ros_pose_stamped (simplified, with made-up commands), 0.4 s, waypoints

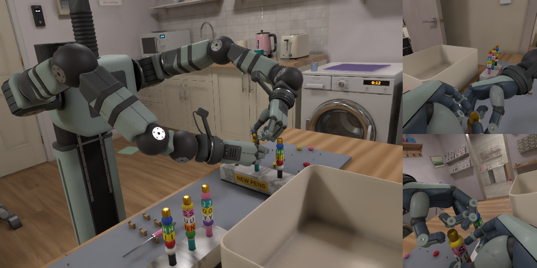R 608 102 114, -10 92 -37, 99 11 0, 18, tips 13 18 105, 13 61 105, 6 36 62, -8 34 56. L 603 99 144, -44 -55 -71, -78 62 1, 12, tips 14 -22 90, 15 -56 91, 5 -36 63, -8 -34 56. Base. Camera 1003 -509 410, -65 69 -32, 74 67 -8
right_pose: {position: {x: 0.6078, y: 0.1017, z: 0.1135}, orientation: {x: -0.553, y: -0.617, z: -0.376, w: 0.415}}
right_gripper: {position: 0.0182}
right_thumb: {thumb_x: 0.0128, thumb_y: 0.0179, thumb_z: 0.1047}
right_index: {index_x: 0.0129, index_y: 0.0610, index_z: 0.1054}
right_middle: {middle_x: 0.0055, middle_y: 0.0364, middle_z: 0.0622}
right_ring: {ring_x: -0.0082, ring_y: 0.0338, ring_z: 0.0556}
left_pose: {position: {x: 0.6028, y: 0.0994, z: 0.1436}, orientation: {x: 0.404, y: -0.831, z: 0.163, w: 0.346}}
left_gripper: {position: 0.0117}
left_thumb: {thumb_x: 0.0143, thumb_y: -0.0221, thumb_z: 0.0904}
left_index: {index_x: 0.0145, index_y: -0.0563, index_z: 0.0914}
left_middle: {middle_x: 0.0052, middle_y: -0.0364, middle_z: 0.0625}
left_ring: {ring_x: -0.0081, ring_y: -0.0341, ring_z: 0.0555}
base: {forward: 0.0000, left: 0.0000, turn_left: 0.000}

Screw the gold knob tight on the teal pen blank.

right_pose: {position: {x: 0.6052, y: 0.0991, z: 0.1098}, orientation: {x: -0.553, y: -0.617, z: -0.376, w: 0.415}}
right_gripper: {position: 0.0094}
right_thumb: {thumb_x: 0.0128, thumb_y: 0.0239, thumb_z: 0.1047}
right_index: {index_x: 0.0129, index_y: 0.0558, index_z: 0.1054}
right_middle: {middle_x: 0.0055, middle_y: 0.0365, middle_z: 0.0624}
right_ring: {ring_x: -0.0082, ring_y: 0.0338, ring_z: 0.0558}
left_gripper: {position: 0.0118}
left_thumb: {thumb_x: 0.0140, thumb_y: -0.0223, thumb_z: 0.0910}
left_index: {index_x: 0.0145, index_y: -0.0565, index_z: 0.0914}
left_middle: {middle_x: 0.0059, middle_y: -0.0364, middle_z: 0.0624}
left_ring: {ring_x: -0.0089, ring_y: -0.0341, ring_z: 0.0551}
